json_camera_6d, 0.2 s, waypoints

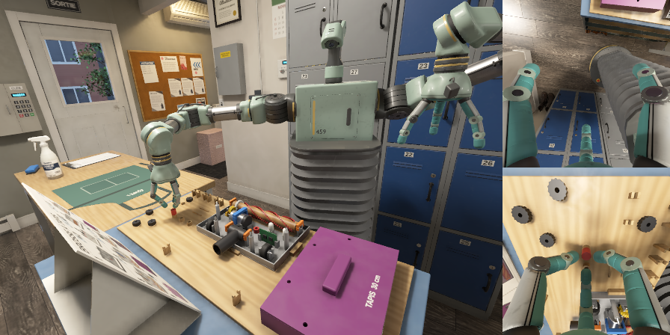R -283 124 824, 8 94 34, 93 -19 31, 27, tips 0 -21 146, 18 11 146, -19 10 146. L 460 -76 578, 7 94 34, -100 6 6, 142, tips 0 82 147, 71 -41 147, -71 -41 147. Base. Camera 445, -7 -94 -34
{"right": {"position": [-0.283, 0.124, 0.824], "rotation": [-0.350, -0.294, 0.889, 0.934, -0.187, 0.306], "gripper": 0.027, "thumb": [0.000, -0.021, 0.146], "index": [0.018, 0.011, 0.146], "middle": [-0.019, 0.010, 0.146]}, "left": {"position": [0.460, -0.076, 0.578], "rotation": [-0.035, 0.340, -0.940, -0.997, 0.058, 0.059], "gripper": 0.142, "thumb": [0.000, 0.082, 0.147], "index": [0.071, -0.041, 0.147], "middle": [-0.071, -0.041, 0.147]}, "base": [0.000, 0.000, 0.000]}

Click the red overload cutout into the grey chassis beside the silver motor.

{"right": {"position": [-0.281, 0.131, 0.825], "rotation": [-0.350, -0.294, 0.890, 0.934, -0.186, 0.305], "gripper": 0.027, "thumb": [0.000, -0.021, 0.146], "index": [0.018, 0.010, 0.147], "middle": [-0.019, 0.010, 0.146]}, "left": {"position": [0.460, -0.077, 0.578], "rotation": [-0.036, 0.340, -0.940, -0.997, 0.058, 0.059], "gripper": 0.142, "thumb": [0.000, 0.082, 0.147], "index": [0.071, -0.041, 0.147], "middle": [-0.071, -0.041, 0.147]}, "base": [0.000, 0.000, 0.000]}
